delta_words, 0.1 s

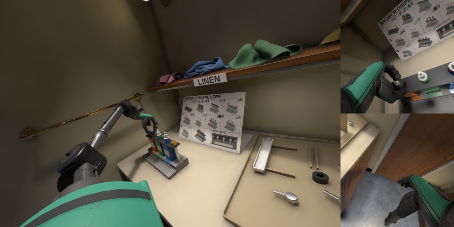R 371 344 -166, 0 100 0, 91 0 41, 96, tips 15 -12 123, 21 106 124, 4 106 125, -13 107 122, -28 104 102. L -190 275 706, 1 100 -1, -63 0 -78, 31, tips 15 -23 124, 23 -68 125, 6 -69 125, -10 -42 56, -22 -42 51. Base. Head 67 9. Camera 438, -8 27 96, 96 27 0

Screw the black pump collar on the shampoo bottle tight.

R right 0 L down 1 near 1 ccw 26 tipleft 1 open 7t500504500i500495500m500494500r500500501l500501501 B500500500 E500500
